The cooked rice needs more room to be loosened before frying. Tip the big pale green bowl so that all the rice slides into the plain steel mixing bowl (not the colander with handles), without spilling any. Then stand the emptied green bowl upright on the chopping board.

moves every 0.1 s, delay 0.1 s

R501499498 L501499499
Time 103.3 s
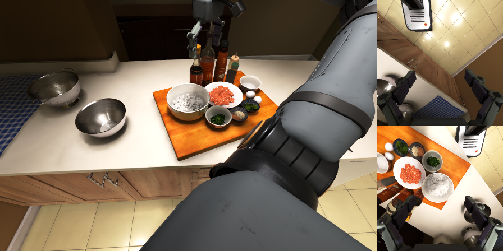C553 R513562373500600500433500426106e576515323 L378564227500600500432500426106e426491163

R501500499
R501506500501500499500
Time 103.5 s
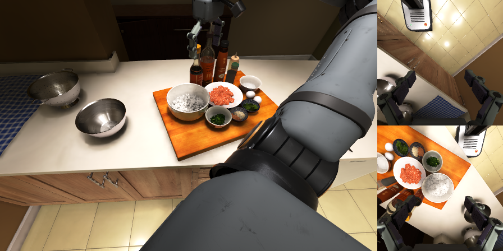C553 R513562373500600500433500426106e576515323 L378564227500600500432500426106e426491163

R502516502501500498500 L500500498
R502528504502500497500
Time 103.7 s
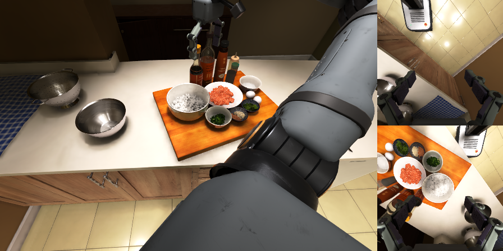C553 R513563373501600500433501426106e576516323 L378564227500600500432500426106e426491163

R501539506503500497500
R498549506505500496500
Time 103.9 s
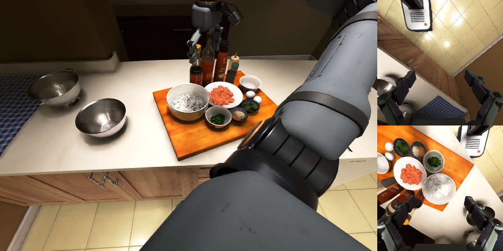C553 R513568375503600501433503426106e577519325 L378564227500600500432500426106e426491163

R494556506507500497500
R489560503509500498500 L501499499
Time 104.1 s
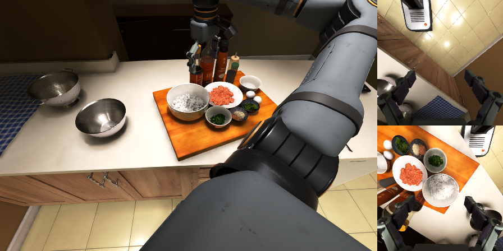C553 R512577376505600504433506426106e577526328 L378564227500600500433500426106e426491163

R482561500511500500500e500566513
R475558497513500503500e496568510
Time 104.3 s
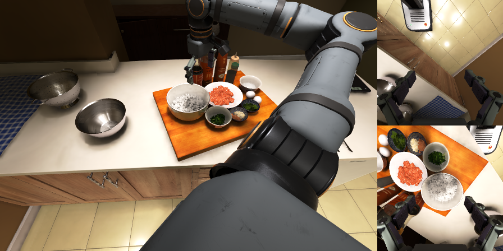C553 R510589377506599509433511427106e578536331 L378564227500600500433500426106e426491163

R469553493514501506500e493570503
R464545490514503509500
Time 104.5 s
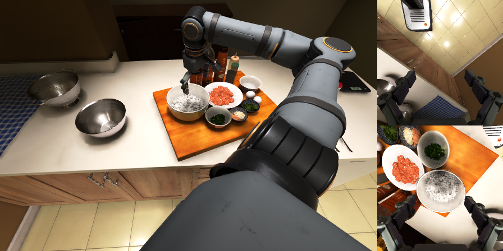C553 R506599376504598517433516428106e577548333 L378564227500600500433500426106e426491163

R461536487515504512500
R461527486514506514500
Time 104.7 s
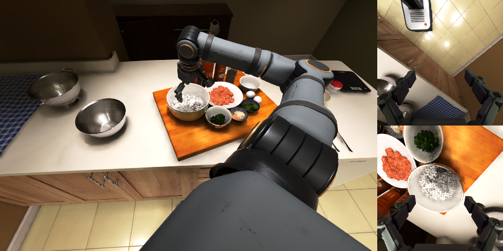C553 R499607375499597525430518431106e576562333 L378564227500600500432500426106e426491163

R463518485513506515500
R467509486511507515500
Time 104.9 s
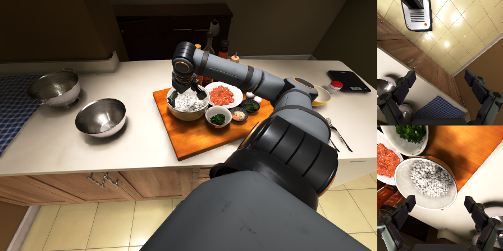C553 R492612373492594534426518435106e573573332 L378564227500600500433500426106e426491163

R473503487510507514500
R480500490508506512500
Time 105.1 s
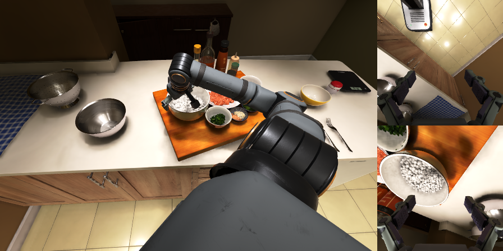C553 R486614370486590540422515439106e571583329 L378564227500600500433500426106e426491163

R486499492505505509500
R493499495
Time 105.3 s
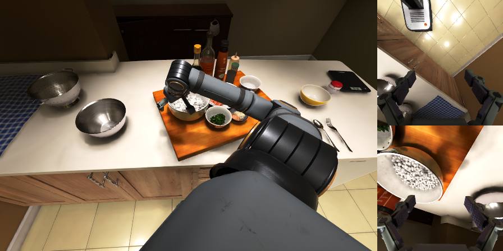C553 R483614369481587545419512443106e569589326 L378564227500600500432500426106e426491163

R497499498501501502500
hold
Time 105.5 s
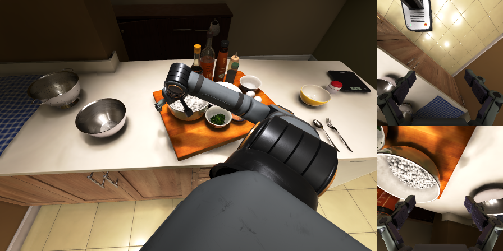C553 R481614368480586547417510444106e567593325 L378564227500600500432500426106e426491163

hold
hold
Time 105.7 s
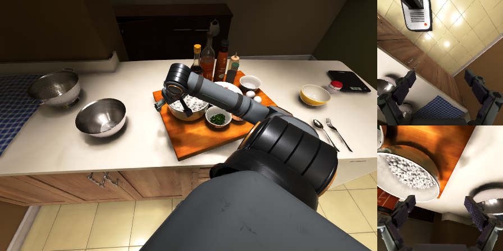C553 R481614368479586547418511444106e567593324 L378564227500600500433500426106e426491163

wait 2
R502498498
hold
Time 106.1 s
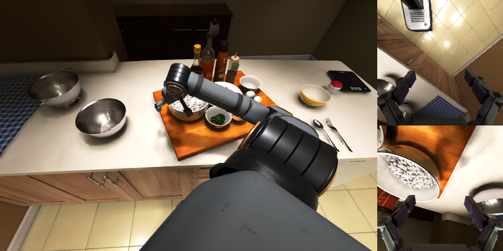C553 R481614368479586547418511444106e567593324 L378564227500600500433500426106e426491163

R503498498
hold
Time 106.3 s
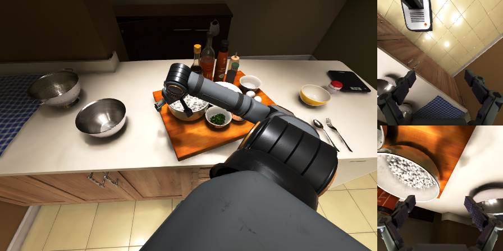C553 R481614368479586547418511444106e567593325 L378564227500600500432500426106e426491163

hold
hold
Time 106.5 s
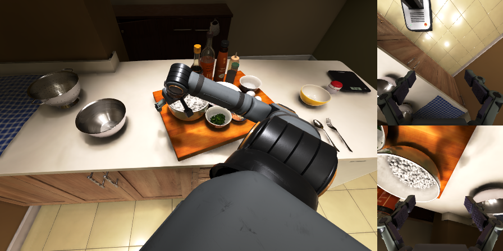C553 R481614368479586547418511444106e568591325 L378564227500600500432500426106e426491163

R499504502500500500460
R498511505500500500460
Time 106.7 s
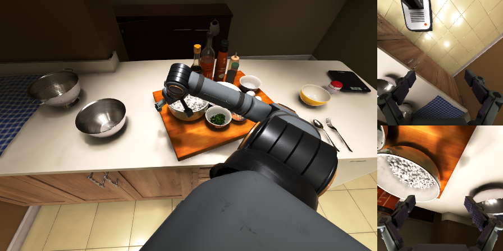C553 R481614368479586547418511444106e568591325 L378564227500600500432500426106e426491163

R496519509500500500460
R495525511
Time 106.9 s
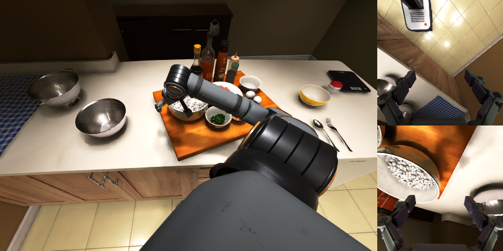C553 R481616369479586547418510444104e567594324 L378564227500600500433500426106e426491163

R495527512500500500460
R495526512500500500460
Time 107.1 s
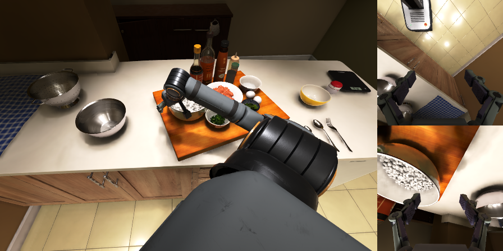C553 R480621371479586547418511444082e564599321 L378564227500600500433500426106e426491163

R496522511501500500470
R496518509501500501460
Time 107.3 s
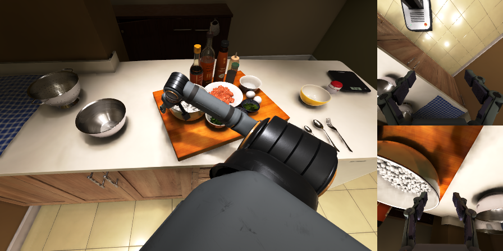C553 R479626374480586546418511444053e561604318 L378564227500600500433500426106e426491163

R498512506501500501460
R499507504500500500465
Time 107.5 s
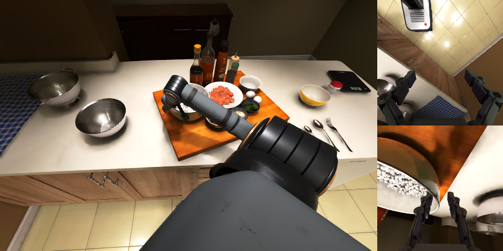C553 R478629375479586547418510444029e559606316 L378564227500600500433500426106e426491163

hold
R500500500500500500500
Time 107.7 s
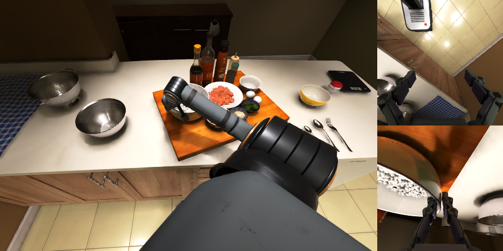C553 R478630376479586547418511444006e558607315 L378564227500600500432500426106e426491163

R500500499
hold
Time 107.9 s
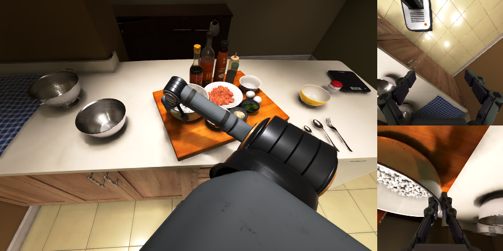C553 R478630376479586547418510444006e558608315 L378564227500600500433500426106e426491163

hold
hold
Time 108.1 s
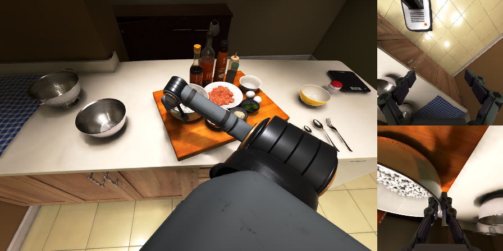C553 R477630376479586547418510444006e558607315 L378564227500600500433500426106e426491163

R500498499
R499496499
R498492498
R496486498
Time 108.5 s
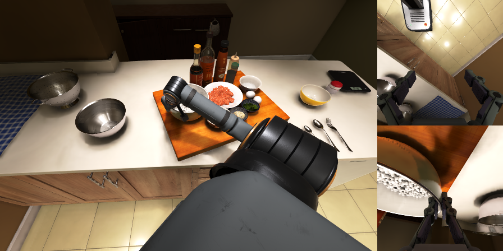C553 R477630376479586546417510445006e558607315 L378564227500600500433500426106e426491163

R496480497
R495477497
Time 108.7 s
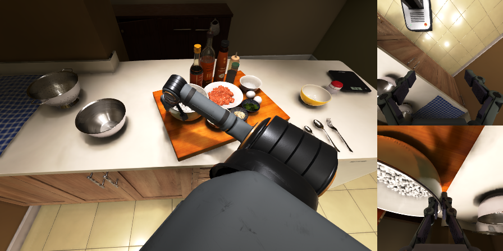C553 R476628375478586545417509444006e557607315 L378564227500600500433500426106e426491163

R497476497
R497474496
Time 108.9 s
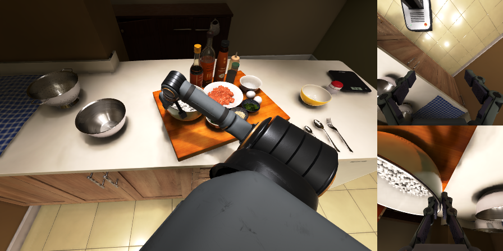C553 R475625375478587545417507444008e556607316 L378564227500600500433500426106e426491162

R498478496
R499483497
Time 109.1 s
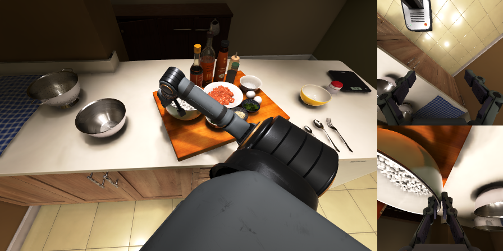C553 R474621375478586545417508444008e554607317 L378564227500600500432500426106e426491162

hold
hold
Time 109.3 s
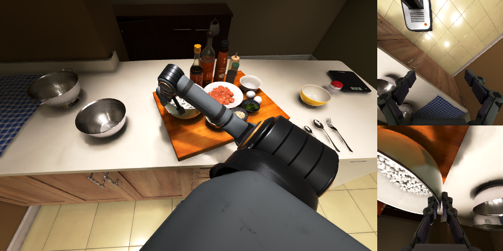C553 R474619375478586545417508444008e552607318 L378564227500600500432500426106e426491162

hold
R503495498503500497500
R503495498503500496500
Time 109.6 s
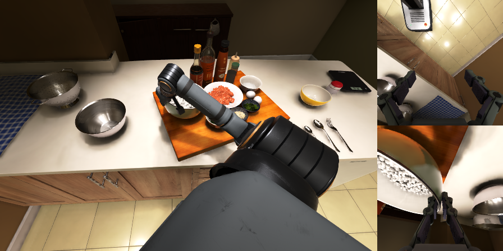C553 R474619375477586545417508444008e552607318 L378564227500600500432500426106e426491162

R502494498
R499493498
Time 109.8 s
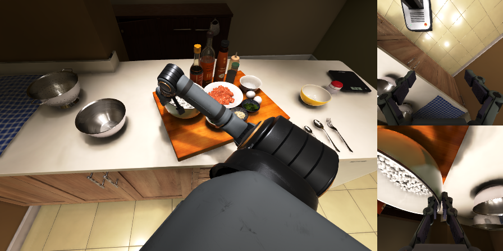C553 R474619375478586546417509444008e551607317 L378564227500600500433500426106e426491162

R495489497502500499500
R490485495502499501500
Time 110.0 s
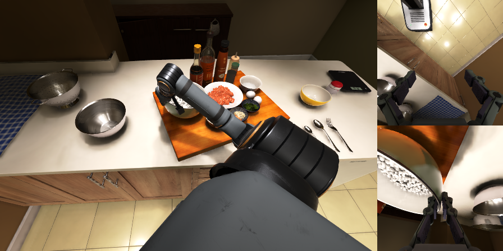C553 R473619375478586546417509444008e550608317 L378564227500600500433500426106e426491162

R482481492502497503500
R475479489503495503500
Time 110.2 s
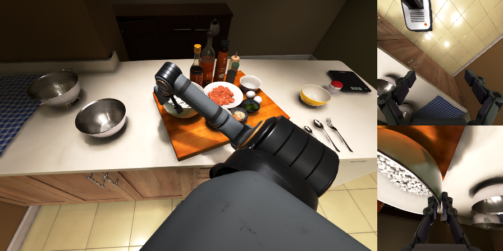C553 R472617374477586546417507444008e548609317 L378564227500600500433500426106e426491162

R468478484503492503500
R461477479502490504500
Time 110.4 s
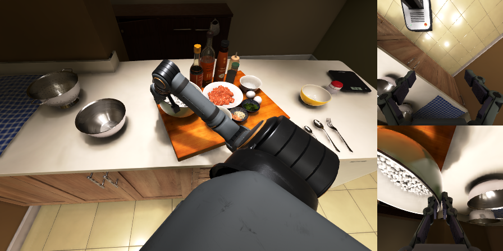C553 R467614373473585545419505442008e543610316 L378564227500600500433500426106e426491162

R457476475501488505500
R455476473501487505500
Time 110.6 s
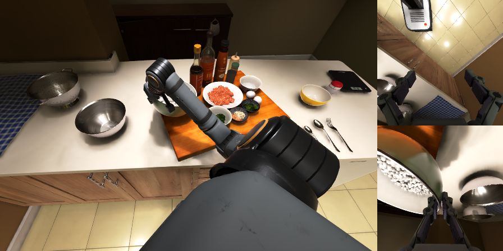C553 R461611370468584544422503438008e535613313 L378564227500600500433500426106e426491162

R456477472500486505500
R458478471499485505500
